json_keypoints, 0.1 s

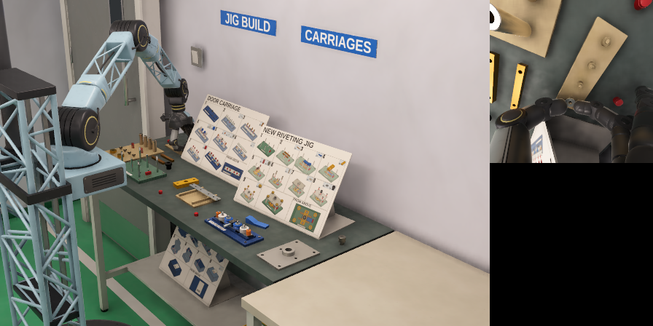R 756 421 20, 4 -9 -99, 95 32 1, 9, tips 0 -19 158, 30 115 165, 0 13 160, -30 113 167. Base. Camera -752 -1840 1011, 59 72 -36, 77 -64 0
{"arm": {"points": [751.3, 432.0, 139.7, 742.0, 416.1, 20.2, 769.6, 425.2, 20.3], "thumb": [0.0, -19.0, 158.1], "index": [30.3, 114.8, 165.0], "middle": [0.0, 13.3, 159.9], "ring": [-30.3, 112.6, 167.0]}, "base": [0.0, 0.0, 0.000]}

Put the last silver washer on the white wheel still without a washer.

{"arm": {"points": [751.3, 432.0, 139.7, 746.3, 417.5, 20.2, 765.2, 423.8, 20.3], "thumb": [0.0, -14.0, 155.1], "index": [30.3, 106.8, 170.0], "middle": [0.0, 5.4, 155.9], "ring": [-30.3, 106.6, 171.0]}, "base": [0.1, 0.0, 0.000]}
